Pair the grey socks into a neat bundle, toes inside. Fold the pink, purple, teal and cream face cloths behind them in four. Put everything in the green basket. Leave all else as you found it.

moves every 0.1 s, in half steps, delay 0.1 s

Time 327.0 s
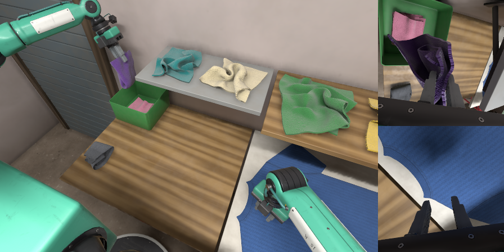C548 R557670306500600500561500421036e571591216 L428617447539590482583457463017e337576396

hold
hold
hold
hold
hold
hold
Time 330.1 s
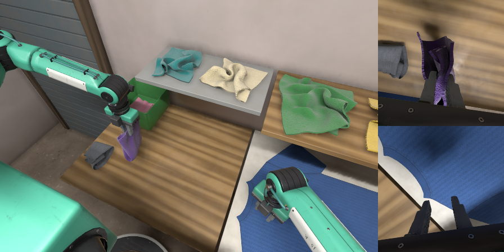C548 R557670306500600500561500421036e571591217 L439655377495600502591505459017e354577399

L519550478507500515500
L520546480507500515500
L522538486508500512500
L524530489508500512500
L525524493505500511500
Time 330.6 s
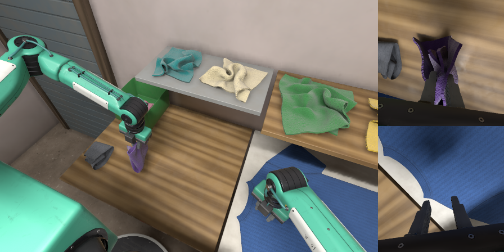C548 R557670306500600500561500421036e571592216 L445669372482598509589520460016e374582399

L527520497505500511500
L528518498505500511500
L529516502505500511500
L529516502505500511500
L528516498507500510500
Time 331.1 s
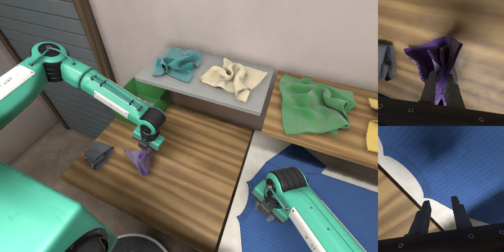C548 R557670306500600500561500421036e571592216 L453675372471595513586532461016e390586396

L527518497506502508500e555508482
L527518497504502509500
L529518496504500509500
L528522494504500509500
L528522494506500508500
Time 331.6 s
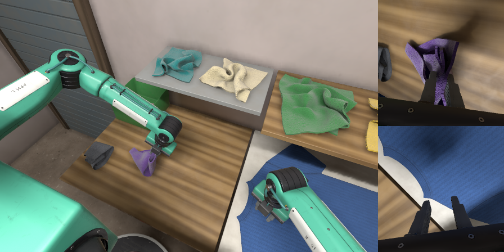C548 R557670306500600500561500421036e571592216 L462680371461591518582542462016e404589390

L525520493505500506500
L523520492503500507500
L520520491503500507500
L519520489505500506500
L517520490504500505500
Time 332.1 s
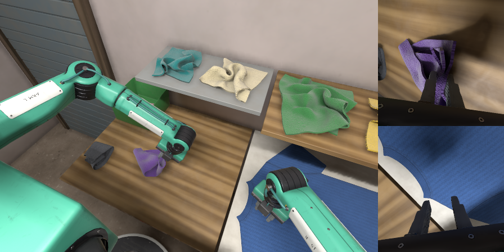C548 R557670306500600500561500421036e571592217 L469686369454586521579550464016e416596384

L516518491502500505500
L514516492502500504500
L510514493502500504500
L505508496
L503504497
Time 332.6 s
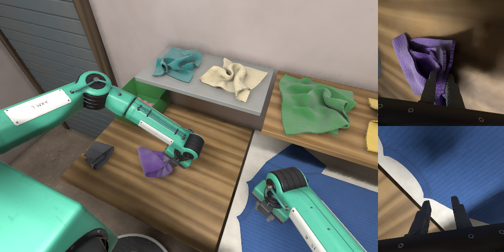C548 R557670306500600500561500421036e571592217 L474692367450583523576555466016e423601378

hold
L497500499
hold
hold
L497498499501500502519
hold
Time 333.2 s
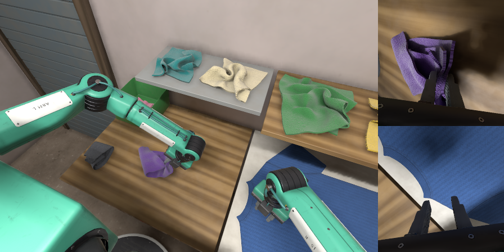C548 R557670306500600500561500421036e571592217 L475692367449583523576556466016e424602377

hold
hold
hold
hold
hold
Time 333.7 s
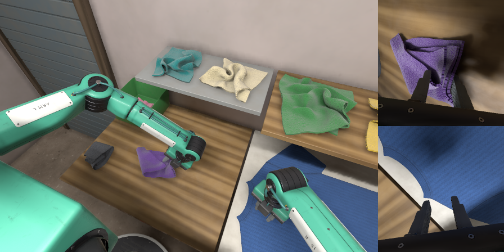C548 R557670306500600500561500421036e571592217 L475692367449583523575556466035e424602377

hold
L505492496499500498500
L512486492498500495500
L521478488497500493500
L525470487495502489500e506478499
L516464491492504482500
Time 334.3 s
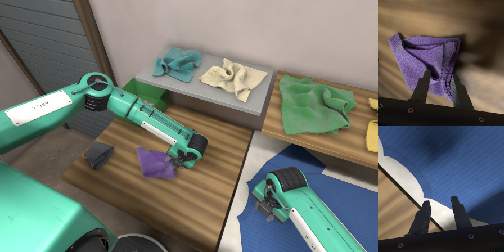C548 R557670306500600500561500421036e571592217 L478689365452585522578552465035e424601377

L500464500487508477500
L484464509487510475500
L475466513487510475500
L468468517487512475500
L462472517486512474500
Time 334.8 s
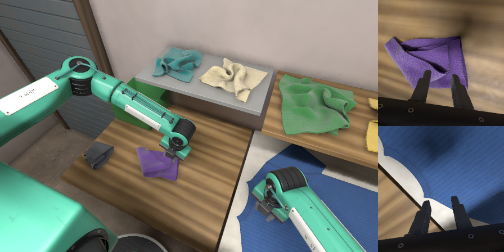C548 R557670306500600500561500421036e571592216 L477680367474595515583530453035e412593386

L460480518484510474500
L458486519485512476500e409494532
L454492519491518484500
L452496520494524492500
L449500519496526495500
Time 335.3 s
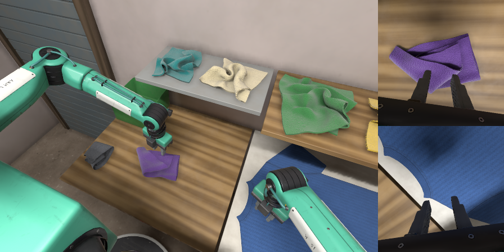C548 R557670306500600500561500421036e571591216 L465676372494600505579508439035e387589397

L446500520497528497500
L439500521497528499500
L437502522497526497500
L435502521497526497500e432492505
L433502522497528497500e428488502
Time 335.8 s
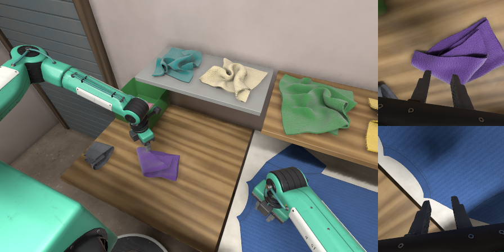C548 R557670306500600500561500421036e571591216 L450677378498600502560503420035e368589399

L438502519497524497500
L446502516499520498500
L459502512499514498500
L475500509499508498500
L488500503500504500500
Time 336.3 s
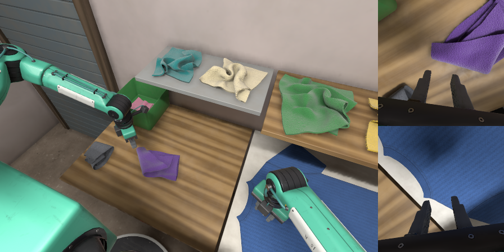C548 R557670306500600500561500421036e571591216 L436677383501600500544500410035e351588399

hold
hold
R489498505500498500500 L491498500
R478500514 L480496500500502500500
R461500526499498498500 L466494502500506500500
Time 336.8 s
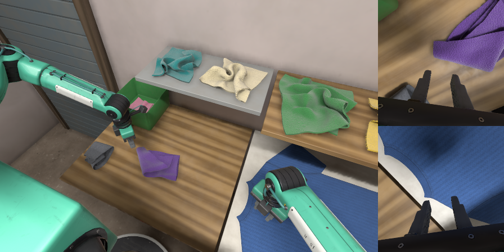C548 R556670307499600500561500421036e571592217 L434677383501600500543500410035e349588399

R446502540499496498500 L453492504500508500500
R431504551500496500500 L443490504500510500500e451486489
R424506554502496499500 L437490502500512500500
R422506555502494499500 L437488502500512500500
R418506557501494502497 L437488502499512503500
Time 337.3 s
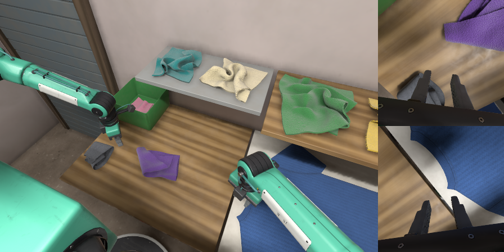C548 R539672319500600500564499423036e574598232 L421675384501600500534500406035e337585396

R421506558500496500500 L442492502499512503500
R423506557500496500500e496524598 L444492501500512500500
R424506554500494500500 L448492502500512500500
R422506555502494499500 L450492501500512500500
R425510552502496499500 L454494501500512500500
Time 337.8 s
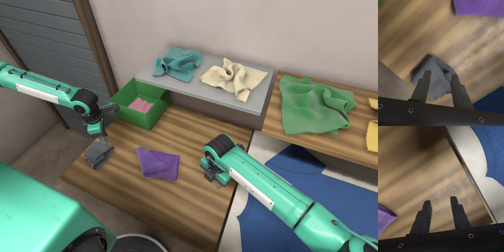C548 R518674335500600499568499427033e574606259 L405673385500600500523500403035e320583390

R425508552500496500500 L458492499500510500500
R421508553 L462494498501510502500e468494482
R419508554499498498500 L462494499501508502500e472494482
R416508558 L464494499500508500500e469498479
R414506561499500498500 L462494498500508500500e468498477
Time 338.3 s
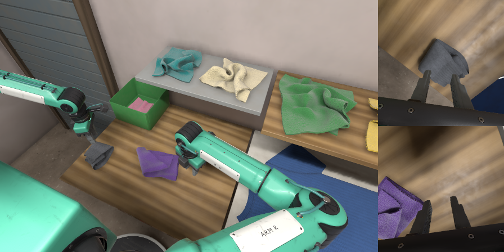C548 R496677350502600498570498429033e565614285 L394672385500600500514500401035e309582384

R411506560498500496500 L464494499500508500500
R412508558498498496500 L466494498500508500500
R416508556 L468496497500508500500
R418508557499498498500 L468496497500508500500
R423508553 L472494497500508500500
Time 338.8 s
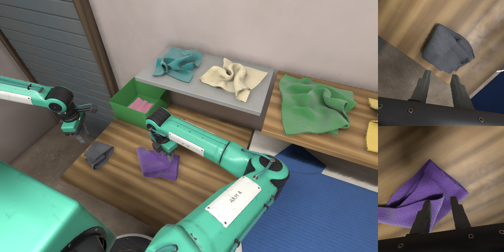C548 R472679367504600496570494429033e547620311 L385671385500600500506500400035e299583377

R426510549499500498500 L474494496501508502500
R433510546499500498500 L477496497501510502500
R439510541499498498500 L479496498500510500500
R448512535499498498500 L484496498500508500500
R454512530499498498500 L486496498500508500500
